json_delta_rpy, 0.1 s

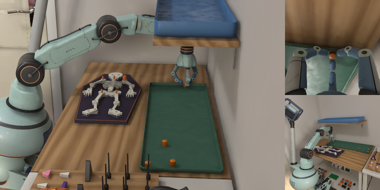R 654 140 16, 0 0 -100, 93 -38 0, 26, tips 0 -21 133, 18 10 132, -18 11 132. Base. Camera 561 -1755 745, -5 92 -38, 100 6 1

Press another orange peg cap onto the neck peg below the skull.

{"arm": {"grip": 0.17, "thumb": {"thumb_x": 0.0, "thumb_y": 3.1, "thumb_z": 0.0}, "index": {"index_x": -1.4, "index_y": -0.6, "index_z": -0.2}, "middle": {"middle_x": 2.0, "middle_y": -1.1, "middle_z": 0.0}}}
